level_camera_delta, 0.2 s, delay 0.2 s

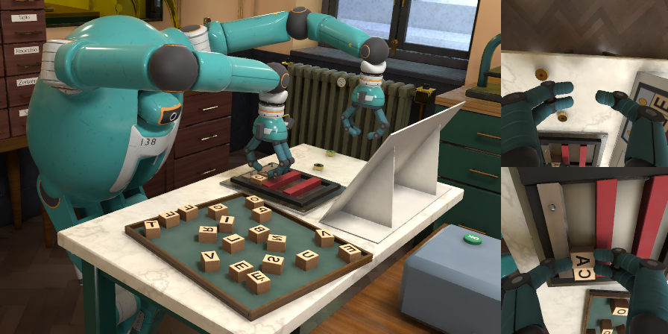R 69 490 1298, 0 100 -1, 77 -1 -63, 27, tips 0 -25 130, 12 20 131, -12 20 131. L 336 443 1499, 0 100 1, 78 1 -63, 28, tips 0 23 130, 12 -22 131, -12 -22 131. Base. Camera 523, 2 34 94, 100 -6 0

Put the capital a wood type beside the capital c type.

R499504500500500500485t500504498i500497499m500497499 L500500500500500500499t500501500i500500500m500500500 B500500500
